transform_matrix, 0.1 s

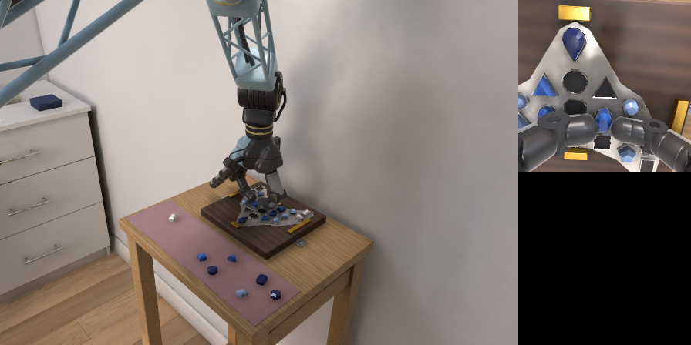R 825 100 911, 1 0 -100, 13 99 0, 11, tips 0 -18 158, 30 123 159, 0 16 160, -30 120 162. Camera 155 -405 1449, 70 53 -48, 61 -79 3
matrix: -0.992 0.127 0.006 0.825 0.127 0.992 0.000 0.100 -0.006 0.001 -1.000 0.911; gripper: 0.011; thumb: 0.000 -0.018 0.158; index: 0.030 0.123 0.159; middle: 0.000 0.016 0.160; ring: -0.030 0.120 0.162

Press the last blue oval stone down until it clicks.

matrix: -0.992 0.127 0.007 0.826 0.127 0.992 0.000 0.100 -0.006 0.001 -1.000 0.916; gripper: 0.006; thumb: 0.000 -0.015 0.158; index: 0.030 0.124 0.157; middle: 0.000 0.012 0.160; ring: -0.030 0.124 0.157
